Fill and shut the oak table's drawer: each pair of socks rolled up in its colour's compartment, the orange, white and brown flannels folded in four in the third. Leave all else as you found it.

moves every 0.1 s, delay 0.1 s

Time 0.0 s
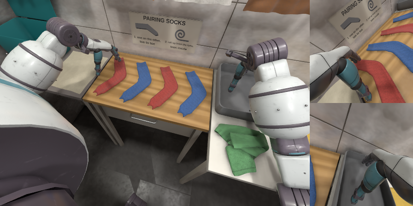C555 R598623372500600500559500581119t521486652i530630654m506630655e602616246 L437624396500600500441500419119t521513652i530370654m506370654e359606290 E537556

hold
E491498
E469492
E436484
E403475
E375468
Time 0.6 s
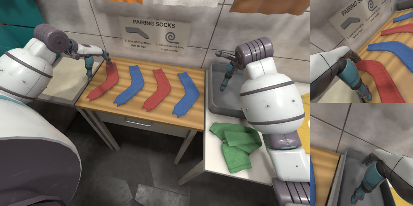C552 R568624388500600500541500591119t521486652i530630654m506630655e597617266 L405625379500600500459500409119t521513652i530370654m506370654e350607258 E525553

E359464
E355463
E365466
E388472
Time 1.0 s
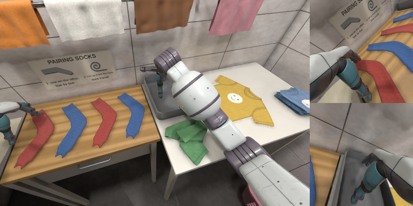C544 R481626399500600500490500600119t521486652i530630654m506630655e568619308 L345627311500600500510500400119t521513652i530370654m506370654e357609179 E495545

E421480
hold
hold
hold
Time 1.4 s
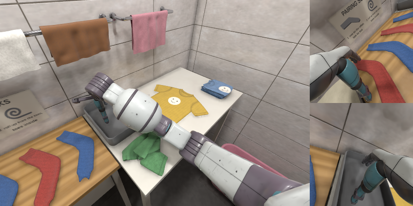C540 R427628383500600500458500591119t521486652i530630654m506630655e539621325 L328629255500600500542500409119t521513652i530370654m506370654e382611134 E476540

hold
hold
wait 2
E506498
E526489
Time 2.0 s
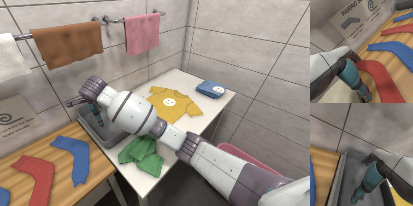C539 R426628382500600500457500590119t521486652i530630654m506630655e538621326 L327629253500600500542500409119t521513652i530370654m506370654e383611133 E475540

E557476
E592462
E621450
E639442
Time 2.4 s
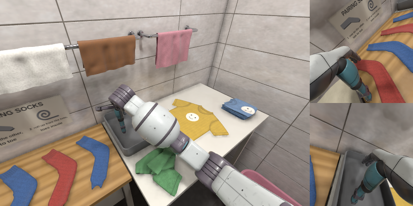C530 R490631398500600500495500600119t521486652i530630654m506630655e571624302 L349632316500600500505500400119t521513652i530370654m506370654e355614183 E497531

E644440
E634444
E612453
E579467
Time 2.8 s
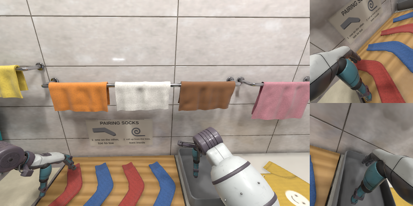C518 R572636380500600500544500590119t521486652i530630654m506630655e598629258 L410637377500600500456500410119t521513652i530370654m506370654e351619258 E526519

hold
hold
hold
hold
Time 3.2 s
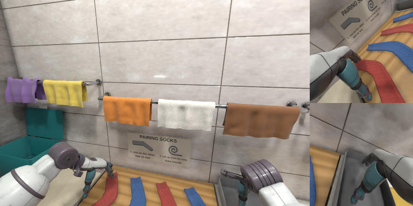C514 R595637367500600500557500582119t521486652i530630654m506630655e601630242 L434638388500600500443500418119t521513652i530370654m506370654e357620280 E535515

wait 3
E507504
E529517
E561537
E595557
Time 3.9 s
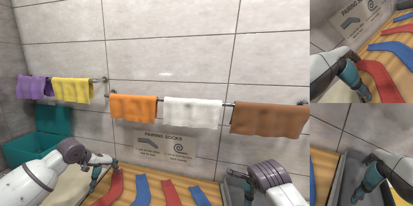C518 R608636358500600500565500576119t521486652i530630654m506630655e602629232 L449637394500600500435500424119t521513652i530370654m506370654e363619294 E540518

E619572
E627576
E617570
E590554
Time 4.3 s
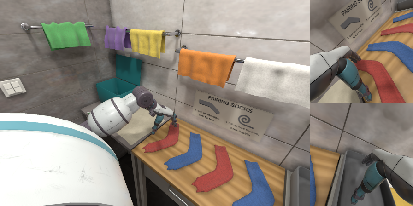C537 R660629284500600500595500531119t521486652i530630654m506630655e590622180 L544630398500600500405500469119t521513652i530370654m506370654e418612358 E572537

hold
hold
hold
hold
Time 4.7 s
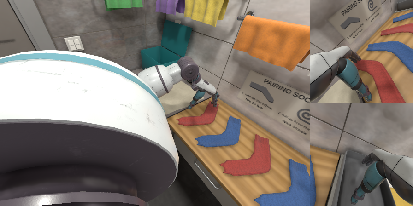C541 R666627264500600500598500519119t521486652i530630654m506630655e583620170 L565628392500600500402500482119t521513652i530370654m506370654e435610368 E580542

hold
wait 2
R499494500 L499494500
R498488499 L498488499
R498480498 L498480498
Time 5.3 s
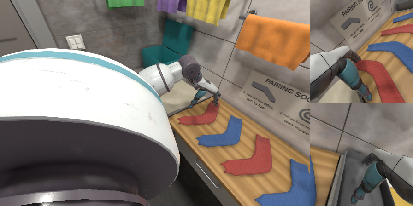C541 R665625263500600500598500518119t521486652i530630654m506630655e583620170 L565626391500600500402500482119t521513652i530370654m506370654e435610369 E580542

R497475498 L497476498
R497472498 L497472498
R497474499 L496473498
R497478499 L497478498
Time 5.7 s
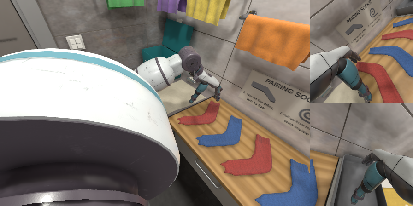C541 R664614262500600500598500518119t521486652i530630654m506630655e586616171 L564615391500600500402500482119t521513652i530370654m506370654e436606372 E580542

R498484499 L498484499
R499492499
R500497500 L500498500
L500500500
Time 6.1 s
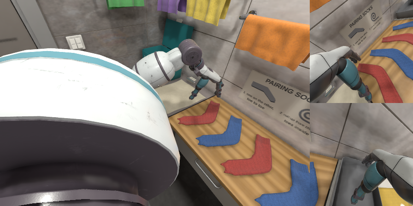C541 R664610262500600500598500518119t521486652i530630654m506630655e587615171 L564610390500600500402500482119t521513652i530370654m506370654e437605373 E580542

hold
hold
B493502506
B481506517
B468509530
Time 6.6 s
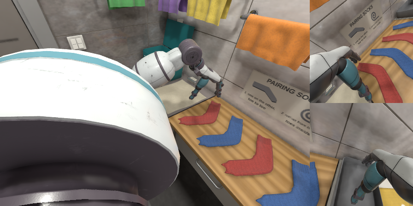C541 R663611262499600500598501518119t521486652i530630654m506630655e586615170 L563611390499600500402499482119t521513652i530370654m506370654e438604374 E580542

B456512540
B446515548
B440516553
B438516556
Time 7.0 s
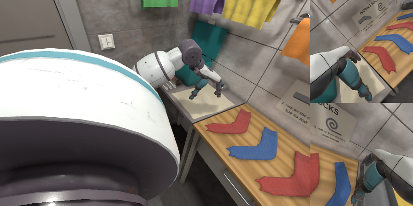C541 R664610262500600500598500518119t521486652i530630654m506630655e590615168 L564611390500600499402500482119t521513652i530370654m506370654e444605373 E580542

B439516555
B443515552
B450513545
B460511537
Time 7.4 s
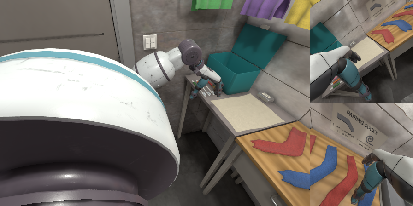C542 R664609262500600499598500518119t521486652i530630654m506630655e589615171 L564611390500600499402500482119t521514652i530370654m506370654e438605372 E580542

B472508526
B486504514
hold
hold
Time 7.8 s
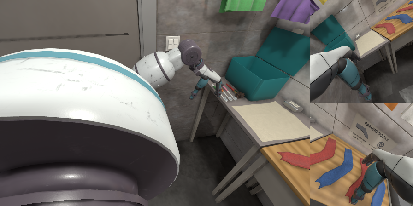C541 R664609262501600499598499518119t521486652i530630654m506630655e589615171 L564610390501600499402500482119t521514652i530370654m506370654e438605373 E580542

hold
hold
hold
hold
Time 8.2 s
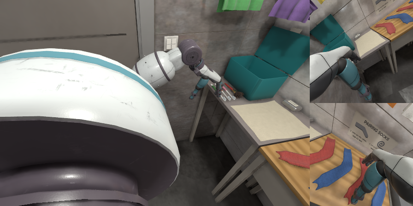C541 R664609262500600500598500518119t521486652i530630654m506630655e588615171 L564610390500600500402500482119t521514652i530370654m506370654e438605373 E580542

hold
hold
hold
hold
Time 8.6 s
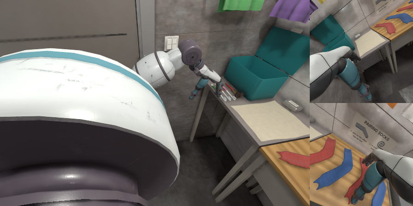C541 R664610262500600500598500518119t521486652i530630654m506630655e587615172 L563611390500600500402500482119t521514652i530370654m506370654e437605373 E580542

E498500
E484500
E459500
E426500
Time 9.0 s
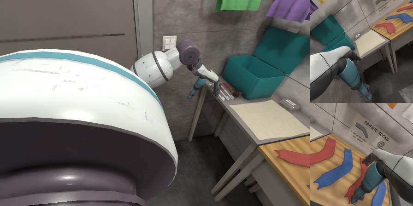C541 R662610271500600500597500524119t521486652i530630654m506630655e591615176 L555610394500600500403500477119t521514652i530370654m506370654e429605369 E577542

E394500
E367500
E349500
E341500
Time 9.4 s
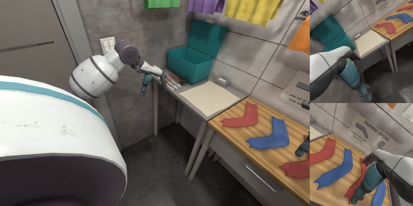C541 R622610344500600500574500567119t521486652i530630654m506630655e606615227 L470610400500600500426500433119t521514652i530370654m506370654e371605319 E548542

E343500
E355500
E376500
E406500
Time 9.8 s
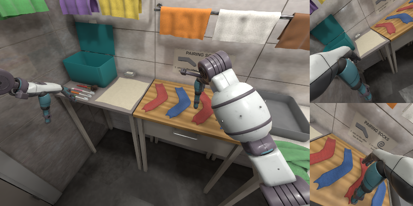C541 R523610396500600500514500599119t521486652i530630654m506630655e584615295 L369610342500600500486500401119t521514652i530370654m506370654e345605217 E509542

E441500
hold
hold
hold
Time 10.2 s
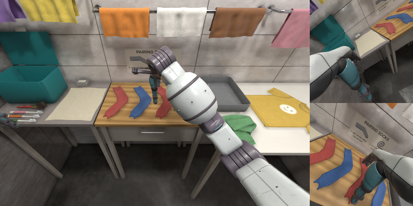C541 R498610397500600500500500600119t521486652i530630654m506630655e574615306 L354610322500600500500500400119t521514652i530370654m506370654e348605194 E500542

hold
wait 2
R500501493502500500500t500501500i500499500m500499500
R499503485504500500500t500504501i500496501m500495500
R498505475507500500500t500507501i500493501m500492500
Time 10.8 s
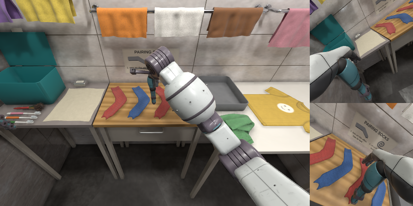C541 R498610395500600502499498600119t521487652i530628654m506630654e575617304 L354611321500600500501500400119t521514652i530370654m506370654e349605194 E500542

R499506469509500500500t500509501i500491501m500490500
R499507465510500500500t500511500i500490500m500490500
R498508465510500500500t500511500i500490500m500489500
R498508466509500500500t500511500i500490500m500489500e516516476
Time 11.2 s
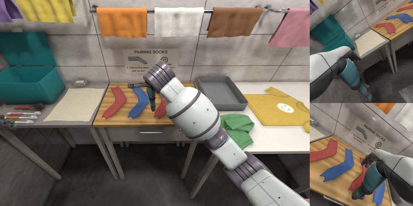C541 R497613381500598517499483598094t522501653i530615655m506616654e581625294 L354610321500600500500500400119t521514652i530370654m506370654e349605194 E500542

R497508466509500500500t500511500i500490500m500489500e515515477
R498507466509500500500t500511500i500489500m500489500e515514477
R498509466509500500500t500511500i500490500m500489500e513515475
R498509469510500500500t500510500i500489500m500489500e513513475
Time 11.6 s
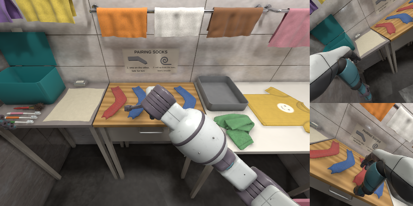C541 R496615369500596529499471596070t522512653i530603655m506603654e587632284 L354610321500600500501500400119t521514652i530370654m506370654e349605194 E500542

R498511472510500500500t500510500i500489500m500489500e513513474
R499513477511501500500t500509500i500494500m500495500e514511474
R499515481511500500500t500507500i500495500m500495500
R499517485511500500500t500502500i500496500m500496500
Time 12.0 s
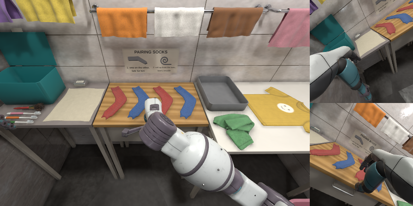C541 R495620359499590544500456590048t522524653i530592655m506592654e593637273 L354610321500600500500500400119t521514652i530370654m506370654e349605194 E500542

R499518489512500500500t500498500i500499500m500499500
R499520493513500500500t500507499i500493499m500497499
R500522496513500500500t500501500i500499500m500499500e514505477
R500522498514500500500t500503500i500497500
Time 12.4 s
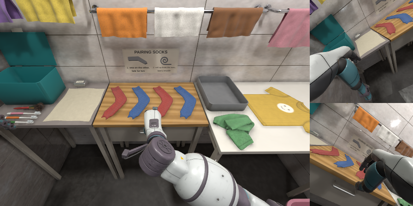C541 R495628355500579561500439579038t522529653i530586654m506589654e599640262 L354611321500600500501500400119t521514652i530370654m506370654e349605194 E500542

R500523498514500500500t500498500i500502500
R500523498514500500500t500499500
R500523498513500500500e507503482
R500523498513500500500i500501500e506502485
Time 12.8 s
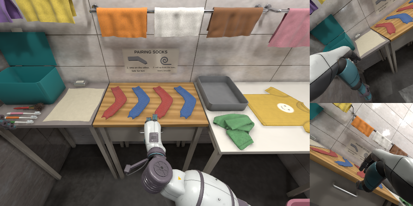C541 R495637355500566575500425566041t521527653i530588654m506589654e602642253 L354610321500600500501500400119t521514652i530370654m506370654e349605194 E500542

R501522499514500500500e504503487
R500524498514500500500e501504488
R500523498514500500500
R500523498513500500500
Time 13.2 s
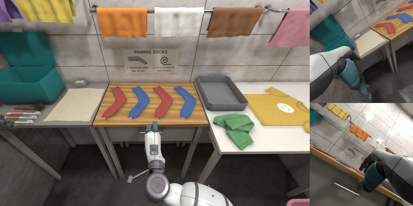C541 R495644354500551586500414551041t521527653i530589654m506589654e603643248 L354610321500600500501500400119t521514652i530370654m506370654e349605194 E500542

R500522498512500500500
R499518499511500500500
R499513500508500500500
R500507500504500500500
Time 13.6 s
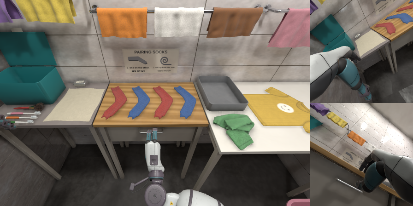C541 R495652354500536593500407536041t521527653i530589654m506589654e601645247 L354611321500600500501500400119t521514652i530370654m506370654e349605194 E500542

hold
hold
hold
R500501501t500503500i500497500m500497500
R500503503501500500500t500508499i500495499m500497499
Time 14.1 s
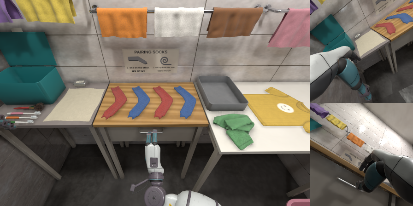C541 R495653354500534594500406534040t522528653i530588655m506588654e601645247 L354611321500600500501500400119t521514652i530370654m506370654e349605194 E500542

R500505504502500500500t500501500i500499500m500499500
R500506503503500500500t500502500i500498500m500499500
R499505503503500500500t501513497i500491498m500495499
R499505503502500500500t500499500i500500501m500499500
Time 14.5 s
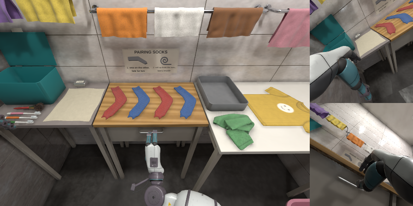C541 R495655355500531595500405531034t521531653i530585654m506586654e600645248 L354611321500600500501500400119t521514652i530370654m506370654e349605194 E500542

R499505504502500500500i500503501
R500505504503500500500t499492502
R500505504
R500505503502500500500
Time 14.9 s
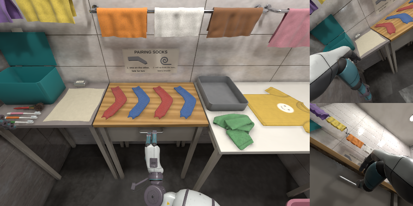C541 R495657357500527596500404527035t521530653i530586655m506585654e598645249 L354611321500600500501500400119t521514652i530370654m506370654e349605194 E500542

R500505503502500500500
R500505504503500500500
R499505504503500500500
R499506504502500500500
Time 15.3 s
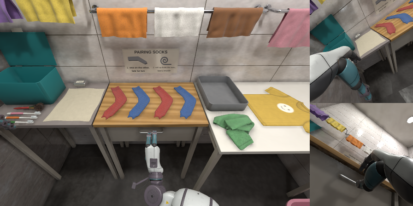C541 R495658359499524597500403524035t521530653i530586655m506585654e597646250 L354611321500600500501500400119t521514652i530370654m506370654e349605194 E500542

R499505503502500500500
R500504504502500500500
R500504505502500500500
R500504505
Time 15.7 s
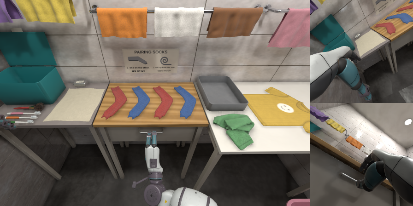C541 R495660360499521598500402521035t521530653i530586655m506585654e595646252 L354611321500600500501500400119t521514652i530370654m506370654e349605194 E500542

R499504504501500500500
R500504504502500500500
R500503505e498499507
R500503506
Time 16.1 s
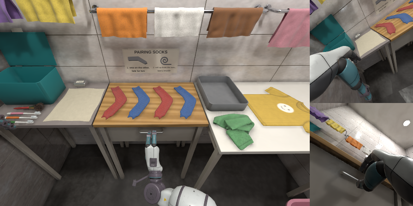C541 R495662362499518598500402518035t521530653i530586655m506585654e594646253 L354611321500600500501500400119t521514652i530370654m506370654e349605194 E500542

R500502506
R500502506501500500500
R500501506
R500501506
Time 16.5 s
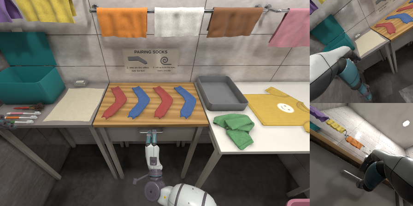C541 R494663365499517599500401517035t521530653i530586655m506585654e592645255 L354610321500600500501500400119t521514652i530370654m506370654e349605194 E500542

R500501505
R500501505
R500501506
R500501506
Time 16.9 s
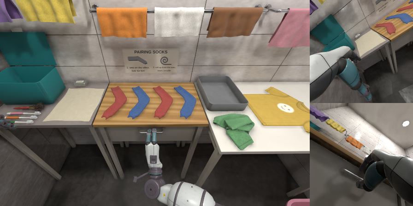C541 R494663367499517599500401517035t521530653i530586655m506585654e592645256 L354610321500600500501500400119t521514652i530370654m506370654e349605194 E500542

R500501506
R500500506
R500500506
R500500507m500503501
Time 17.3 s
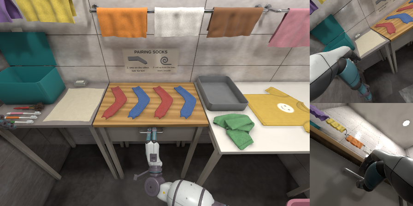C541 R494663369499517599500401517034t521530653i530586655m506583654e591645257 L354610321500600500501500400119t521514652i530370654m506370654e349605194 E500542

R500500508
R500499508m500505502
R500499499
Rm499507502
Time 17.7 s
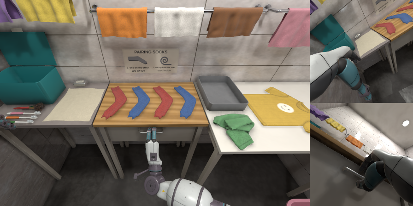C541 R494664371500516599501401516033t521530653i530586655m506581654e590645258 L354610321500600500501500400119t521514652i530370654m506370654e349605194 E500542

Rm499507502
Rm499506501
Rm500507501
hold
R501497501500500500500t500504500i500496500m500498500
R501498501501500499500t500506500i500494500m500495500
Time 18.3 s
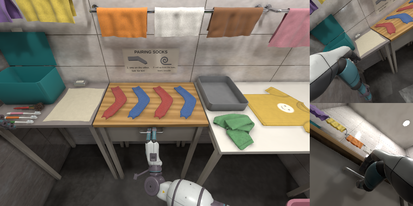C541 R494664370499517599500401517034t521530653i530586655m506584655e590645257 L354610321500600500501500400119t521514652i530370654m506370654e349605194 E500542

R501500501503500499500i500494500
R500503501505500500500t500503499i500497499m500499500
R500504502505500500500t501513497i500491498m500496499
R500503502505500500500t500501500i500499500m500499500
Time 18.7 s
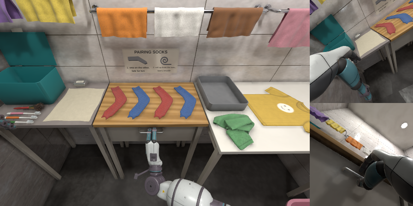C541 R494664370500512599500401512023t521536653i530579654m506580654e588645259 L354610321500600500501500400119t521514652i530370654m506370654e348605194 E500542

R500502503505500500500t500501500i500499500m500499500
R500500504504500500500t499495502i500504501
R500500505m500501500
R500500504502501500500
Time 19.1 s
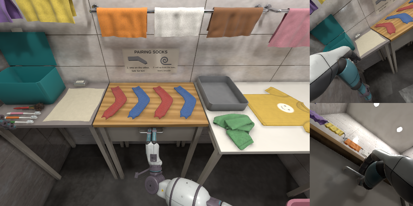C541 R495664372500505600500400505020t521538653i530578654m506578654e586645261 L354610321500600500501500400119t521514652i530370654m506370654e349605194 E500542

R500500503
hold
hold
hold
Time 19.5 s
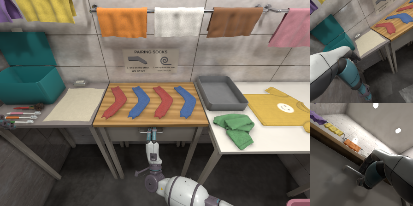C541 R495664373500504600500400504021t521537654i530579655m506579654e585645261 L354610321500600500501500400119t521514652i530370654m506370654e349605194 E500542

Rt500506499i500497500m500497500
Rt500507499i500495500m500495500
Rt500507500i500494500
Ri500494500m500495500
Rt500504500i500494500m500495500
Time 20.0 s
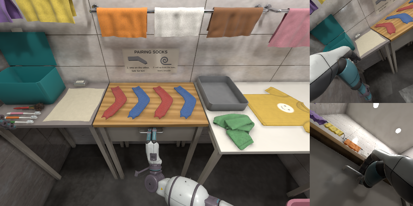C541 R495664373500504600500400504009t521544654i530573655m506574654e585645261 L354610321500600500501500400119t521514652i530370654m506370654e349605194 E500542

Rt500499500i500494500m500495500
Ri500494500m500495500
Ri500495499m500495500
Rt500502499i500498499m500498500
